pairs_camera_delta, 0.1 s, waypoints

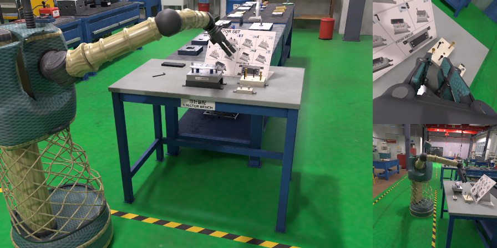R 248 -415 2064, 65 65 40, 14 41 -90, 26. Base. Camera 706, -3 -90 -42

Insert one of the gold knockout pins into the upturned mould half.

position x=+70 y=+11 z=+21 rotation rx=+0.2 ry=+0.4 rz=-0.9 | base forward=+0 left=+0 turn_left=+0.0
